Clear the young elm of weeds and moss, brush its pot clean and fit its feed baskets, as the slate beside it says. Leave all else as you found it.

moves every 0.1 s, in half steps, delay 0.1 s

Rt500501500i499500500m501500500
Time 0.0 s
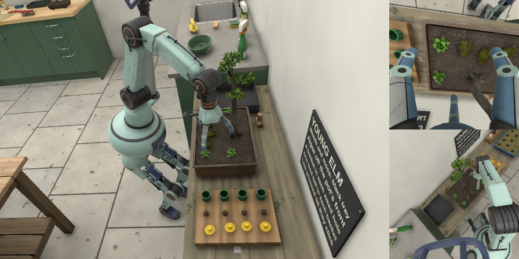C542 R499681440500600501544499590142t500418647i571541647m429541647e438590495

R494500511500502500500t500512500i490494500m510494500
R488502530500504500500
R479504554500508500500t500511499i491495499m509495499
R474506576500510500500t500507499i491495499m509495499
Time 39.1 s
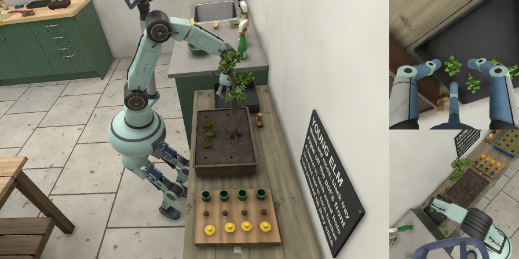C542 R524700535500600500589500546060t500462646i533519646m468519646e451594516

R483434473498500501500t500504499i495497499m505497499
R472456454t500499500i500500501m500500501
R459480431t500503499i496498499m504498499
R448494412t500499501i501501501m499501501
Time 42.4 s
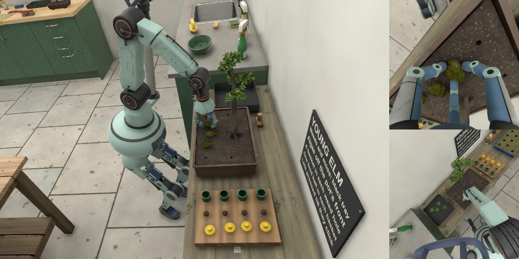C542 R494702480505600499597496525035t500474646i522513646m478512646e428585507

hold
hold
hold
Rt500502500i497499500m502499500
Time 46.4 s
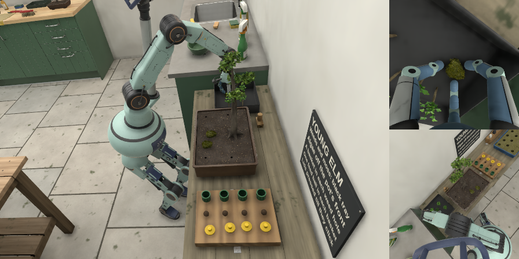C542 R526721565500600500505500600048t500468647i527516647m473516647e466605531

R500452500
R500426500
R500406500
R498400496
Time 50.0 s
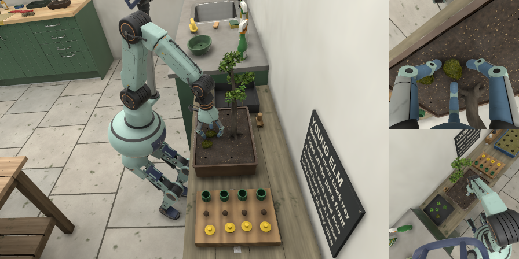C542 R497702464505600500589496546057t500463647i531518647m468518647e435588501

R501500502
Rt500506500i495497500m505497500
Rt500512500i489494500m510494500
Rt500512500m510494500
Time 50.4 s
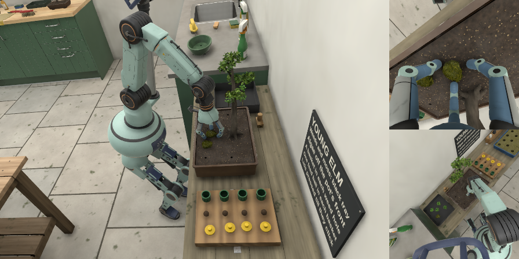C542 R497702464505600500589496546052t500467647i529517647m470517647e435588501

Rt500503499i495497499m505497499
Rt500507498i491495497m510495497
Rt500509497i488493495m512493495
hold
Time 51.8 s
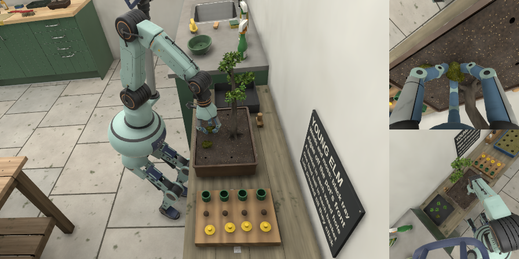C542 R495694465510600500588492546024t500480646i517510646m483510646e426585507

R488488565498488501500
R495498588500484504500
R500500604501482506500
R517502611501480506500
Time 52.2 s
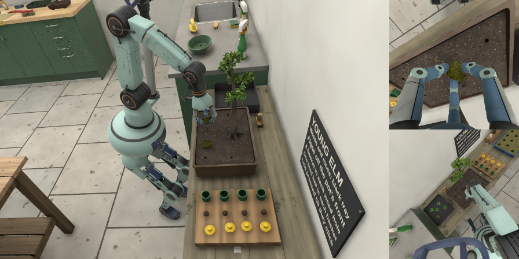C542 R493692481509600499583493555025t500480647i518510647m483510646e419583511

R533506617500478504500
R547508615500478504500
R553508612502480504500
R553508614502480504500
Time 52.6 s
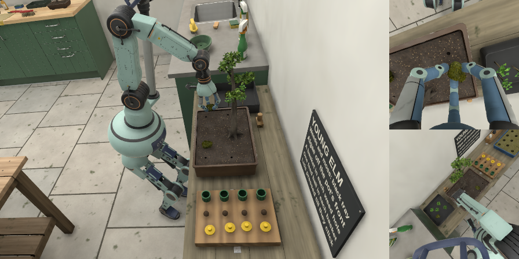C542 R500693506505600499574497567025t500480647i518510647m483510646e425584509

R555508613502478504500
R554508611502480504500
R553510608502480504500
R547520595502482504500
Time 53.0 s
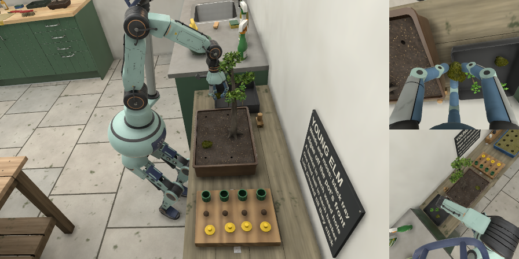C542 R512694530502600499563500578025t500480647i518510647m483510646e440588513

R538534577503486501500
R525558548503492501500
R515578526502494499500
R505580511
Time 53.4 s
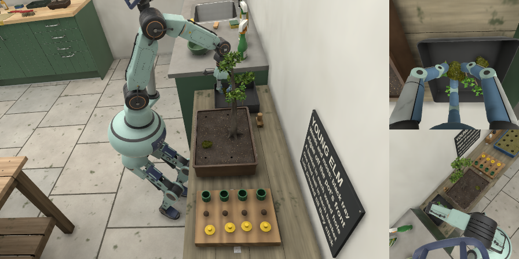C542 R519704544500600499555501583025t500480647i518510647m483510646e452594519

R501574502
R499560498
R500544500i499500499m501500500
R500522500t500498500i501501500m498501500
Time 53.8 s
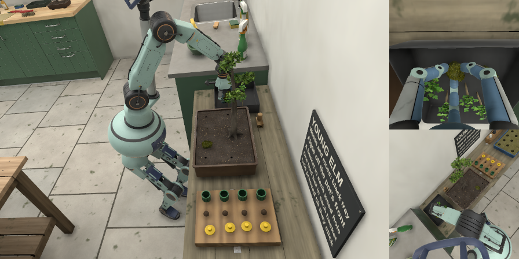C542 R519719545500600500554500584025t500480647i518510647m483510646e459599521

Rt500493500i506504500m493504500
Rt500489500i509505500m491505500
Rt500491500i508505500m492505500
Rm495503500
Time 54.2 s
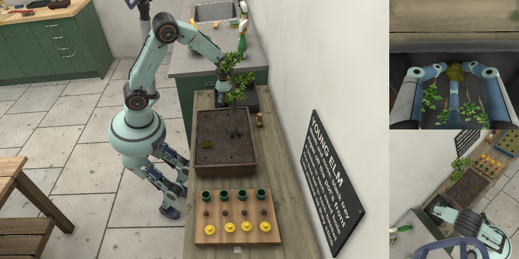C542 R519721545501600500554500584041t500471647i524514647m476514647e460599521

hold
hold
hold
hold
R500478500
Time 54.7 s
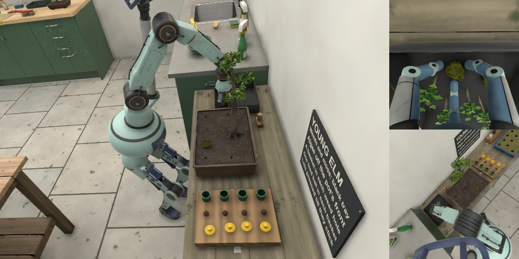C542 R519721545501600500554500584049t500468647i528516647m472516647e459599521

R500454500
R500430500
R500414500
R498406496
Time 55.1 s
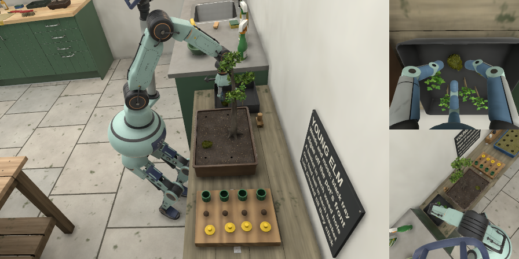C542 R519706545501600500554500584049t500468647i528516647m472516647e452594519

R496406491501502502500t500496500i504502500m496502500
R488426475500504500500
R478450453500508500500
R466476428499512498500
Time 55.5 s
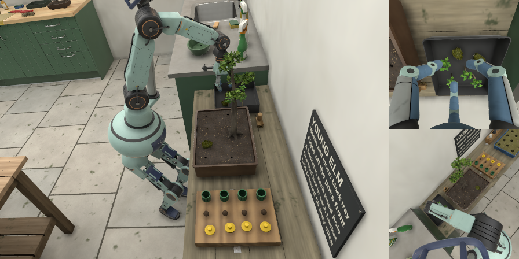C542 R516690539501600500557499582056t500464647i531518647m469518647e441589515

R457494408499514498500
R451500395499516498500
R448502390499518498500
R449502391499518498500
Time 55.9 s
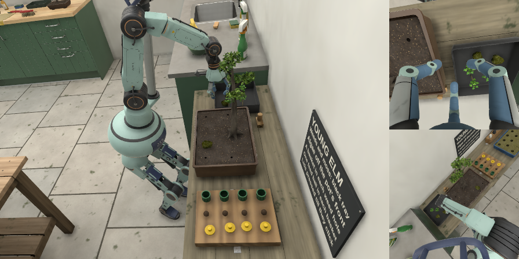C542 R506689518503600501566497575057t500464647i532518647m468518647e428585510

R447502388498518496500
R453502385499518498500
R458502383500518500500
R468504380498518501500
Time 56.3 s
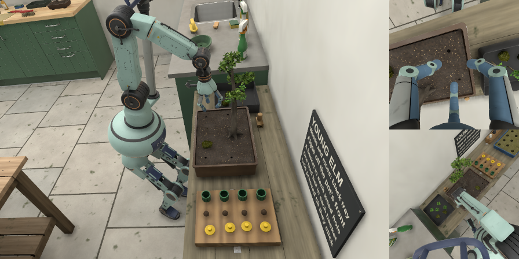C542 R496690493505600501576495565057t500464647i532518647m468518647e419583510

R474502379497518504500
R484502377498518505500
R492502375498518505500
R498502386498518505500
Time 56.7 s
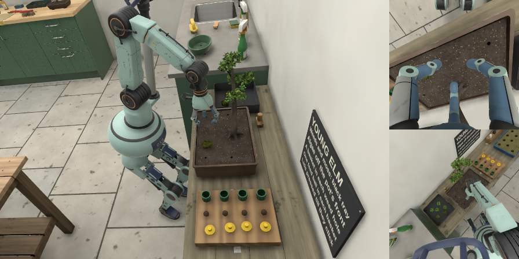C542 R492690466503600501584497554057t500464647i532518647m468518647e426585507

R501502402498516505500
R501502422498512505500
R503500446499508503500
R502500471
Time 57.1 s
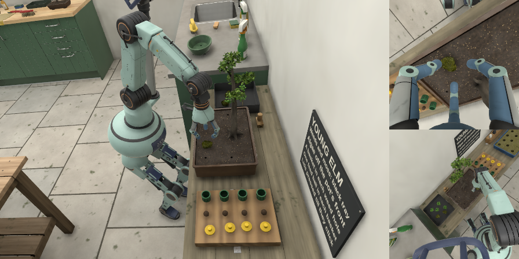C542 R492690449500600501589500546057t500464647i532518647m468518647e433588500

R500500491
R500500500498500501500
hold
hold
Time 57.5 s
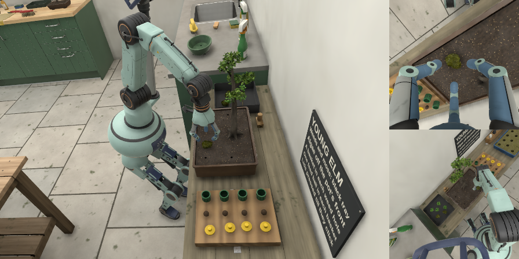C542 R491690448500600500589500545057t500464647i532518647m468518647e434588499

R502518499
R502534499
R502540499
R500542500499500498500
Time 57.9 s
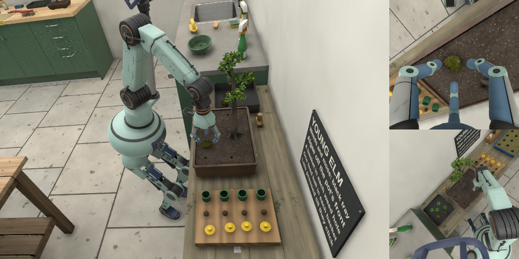C542 R492696448500600500589500545057t500464647i532518647m468518647e436589498

R501538502
R500530500
R500518500
hold
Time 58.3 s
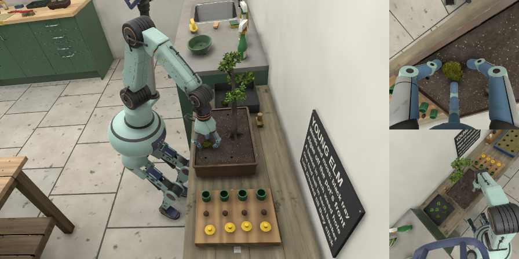C542 R492702448500600500589500545057t500464647i532518647m468518647e438591496

hold
Rt500507500i494497500m505497500
Rt500504500i497498500m503498500
Rt500505499i493496498m506496499
Rt500508497i489494496m511494497
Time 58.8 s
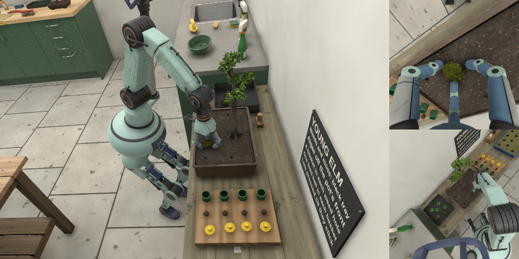C542 R492702448500600500589500545049t500468647i529516647m471516647e438591496

Rt500510497i487493496m512493496
Rt500503501i498499501m502499501
Rt500501502i500500502m500500502
Rt500498501m499500501
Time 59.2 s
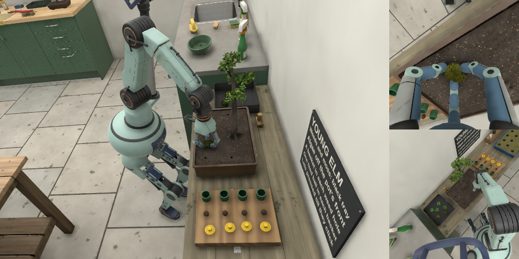C542 R492702448500600500589500545035t500474647i522512646m478513646e438591496

Rt500505498i494496498m507496498
Rt500509497i489494496m511494496
Rm511494496
Ri491495497
Ri495497498m504497498
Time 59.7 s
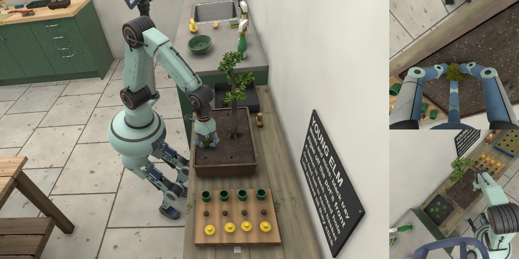C542 R492702448500600500589500545021t500480645i515509644m485509644e438591496

Rt500501500i498499500m502499500
Ri500500501m500500501
R500496500t500499501i501501501m499501501
R500478500
R500460500
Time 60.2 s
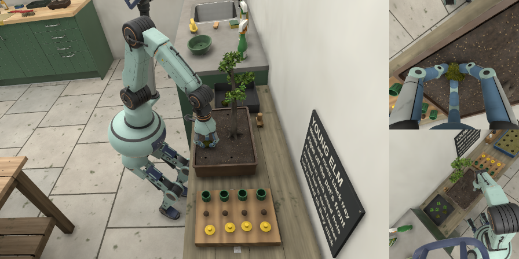C542 R492702448500600500589500545024t500479646i517509646m483510646e437590496

R499452507500498500500i499500500m500499500
R500458518500494500500m500499500
R499472540499486498500i499500500
R497490565499480498500i499500500m501500500
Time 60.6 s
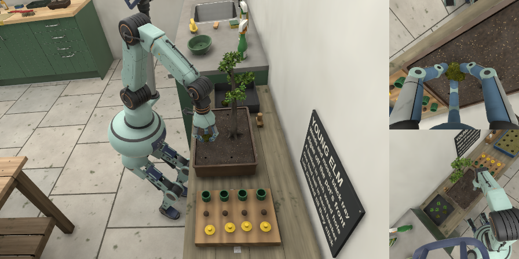C542 R492692451501600500587499548026t500478646i518510646m482510646e432587501

R497498592498472496500m501500500
R499500611500466496500
R506500621500462496500
R516502625500460496500
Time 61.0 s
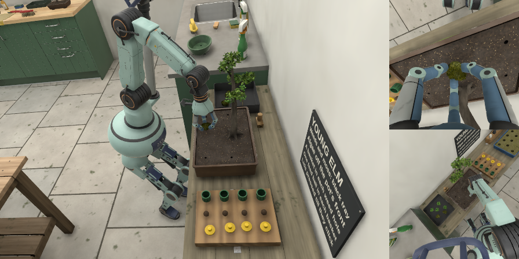C542 R492692472504600499575498567027t500478646i518510647m481511647e423584509

R531504622501462497500
R546506618502462499500i499499499
R562506613501464502500
R572506607502466504500
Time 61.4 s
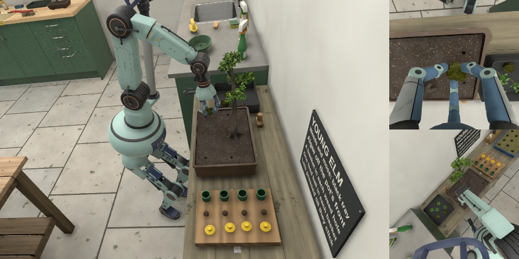C542 R499692498505600499552498585027t500478646i518511647m481511647e425584509

R575508604502466504500
R577508603502466504500
R576508601501468502500
R576510601501468502500
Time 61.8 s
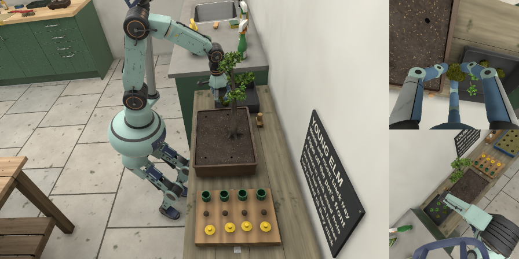C542 R515694520502600499529500596027t500478646i519510647m481511647e441589512

R570512593501470502500
R561518578501476502500
R544536557501482502500
R528556536503488501500
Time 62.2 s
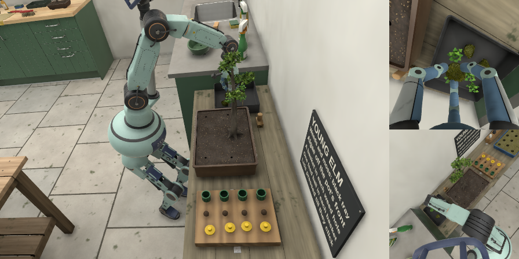C542 R529697539500600499509501600027t500478646i519510647m481511647e456597519

R515570517502494499500
R504572505
R500562500
R499544498t500501500i499500500
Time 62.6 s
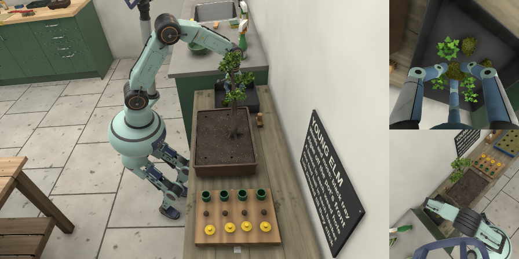C542 R532712542500600499505501600027t500478646i519510647m481511647e463602521

R497524499t500498500i501501500m499501500
R500506500t500493500i506504500m494504500
Rt500491500i508505500m492505500
Rt500492500i508505500m492505500
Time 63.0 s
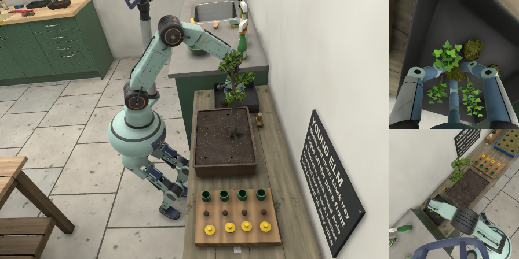C542 R532716542500600500505500600035t500474646i522513647m478512647e465603521

Rt500496500i505503500m495503500
Ri502501500
hold
hold
hold
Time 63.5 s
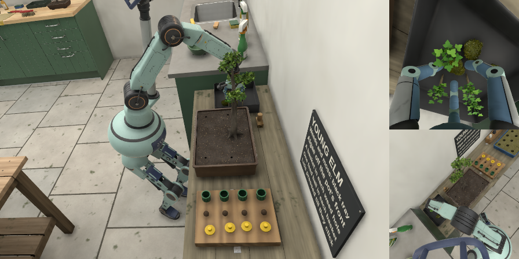C542 R532716542500600500505500600048t500468646i528516647m472516647e465603521

R500480500
R500458500
R500436500
R502422499i499499500m501499500
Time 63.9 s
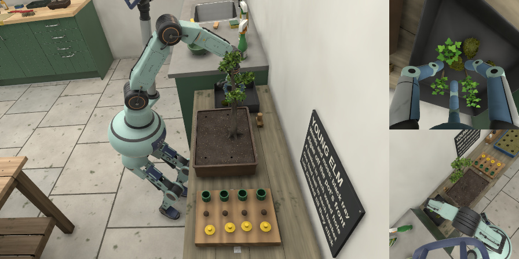C542 R532708542500600500505500600048t500468646i528516647m472516647e461600520

R509424491t500504499i494497498m506497498
R520434477t500501500i499500500m501500500
R538456458t500503499i496498499m504498499
R554476441t500500501i501501501m499500501
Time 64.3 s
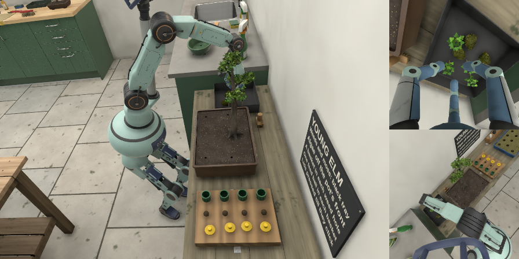C542 R537693537500600500505500600043t500470646i525515646m475515646e458598518

R565488427498504501500
R568494419496510500500
R557500423491518500500i501500500
R538506431488526499500
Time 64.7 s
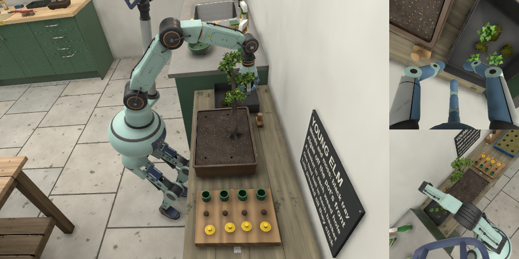C542 R550692521499600497512503599043t500470647i525515647m474515647e467605515

R526510437486536498500
R519512441483540497500
R514512445481540498500
R511512453485536501500
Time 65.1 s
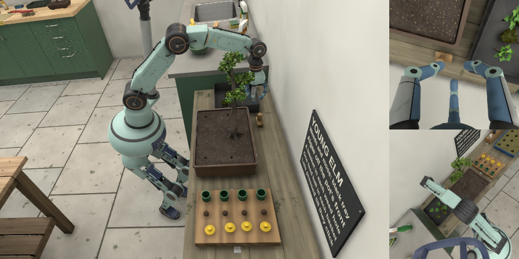C542 R555694507498599486540514591043t500470647i526515647m474515647e472610513

R509508463488528499500
R506506475493518499500
R501502488496510500500
R501502497
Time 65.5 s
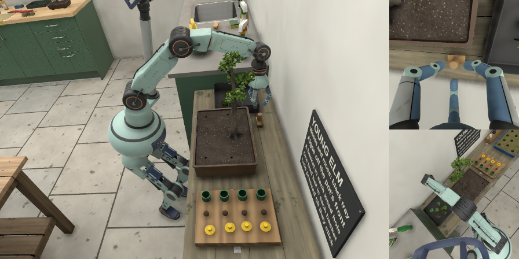C542 R556695501495598480554519582043t500470647i526515647m474515647e475612512

hold
hold
R506518495
R511536490
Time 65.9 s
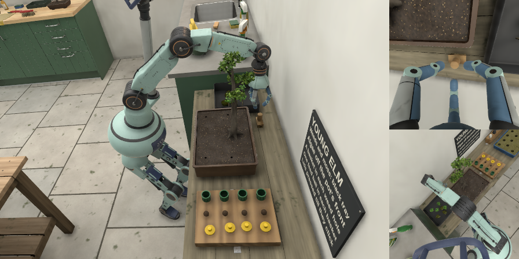C542 R557697501495598480553519582043t500470647i526515647m474515647e476613512

R515548489
R511550490499500498500
R506548495
R502544499
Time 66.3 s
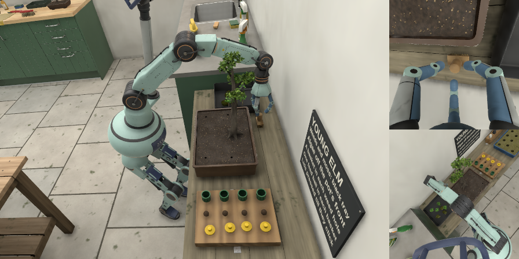C542 R559707499496598480554520582043t500470647i526515647m474515647e479618511

R500540500
R500534500
R500518500
R500506500
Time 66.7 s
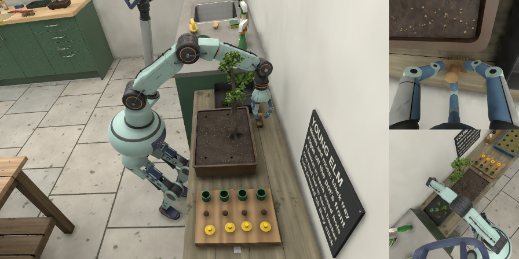C542 R559715499496598480554519582043t500470647i526515647m474515647e481620511

hold
Rt500513500i490494500m511494500
hold
Rt500512500i489494500m511494500
Rt500505499i495497499
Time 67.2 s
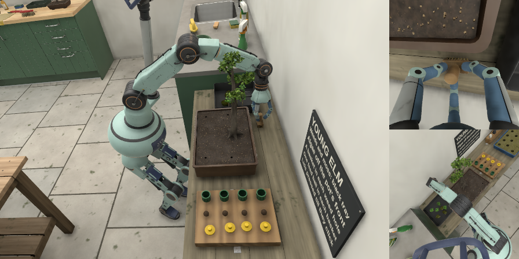C542 R559714499496598480554519582025t500481647i518511647m482510647e481620511

Rt500507497i493496497m508495496
Rt500517491i481489488m520488487
Rt500522488i474485482m527484481
Rt500519490i477487485m524486485
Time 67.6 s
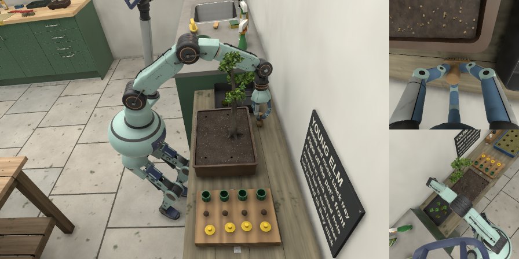C542 R559714499496598480554519582020t500483647i517509647m484509647e481620511

Rm523487485
hold
hold
R500478500
R500454500
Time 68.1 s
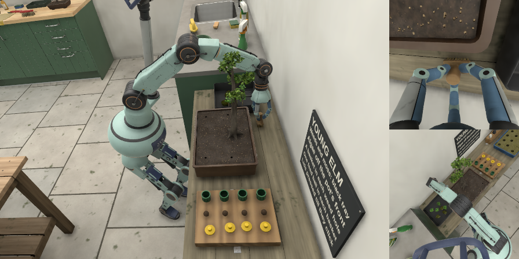C542 R559713499496598480554519582020t500483646i516509646m484509647e481620511

R500430500
R499416503
R495410513
R490412525
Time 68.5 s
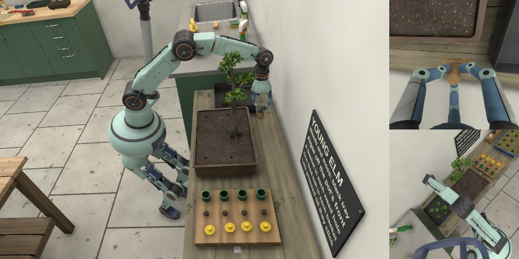C542 R559696500496598480554519582020t500483646i516509646m484509647e476614511

R485432534
R484456536
R490480522
R497496508
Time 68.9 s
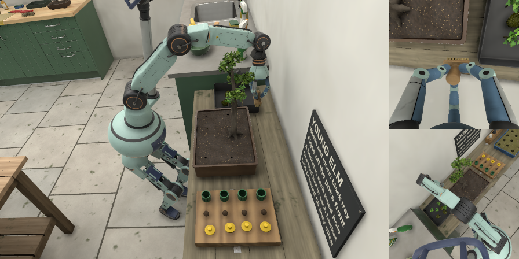C542 R556685506496598479554519582020t500483646i516509646m484509647e473610514

hold
hold
B499500500
B493497500
B481492500
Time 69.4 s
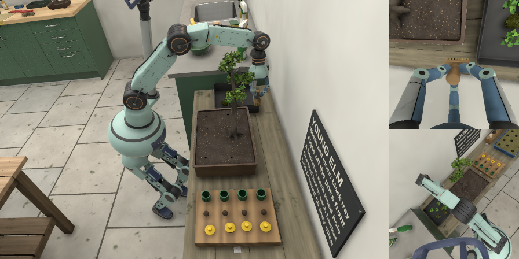C542 R556685506496598480554519582020t500483646i516509646m484509647e472610514

B468486500
B457481500
B449477500
B447476500
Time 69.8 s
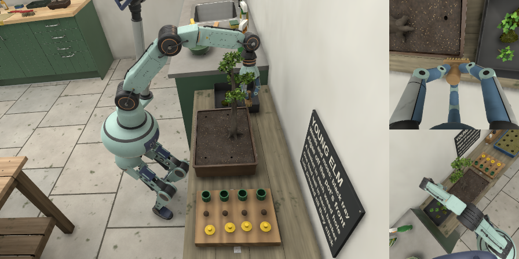C542 R539685507496598480554519582020t500483646i516509646m484509647e452610515

B447477500
B452479500
B458482500
B469487500
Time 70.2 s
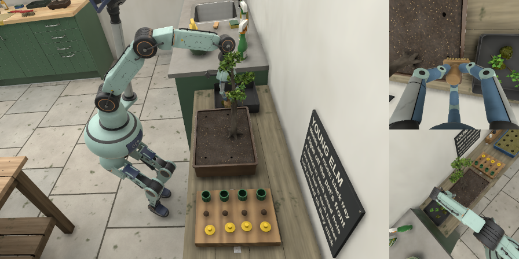C542 R514685508496598480554519582020t500483646i516509646m484509647e429610516

B483492500
hold
hold
hold
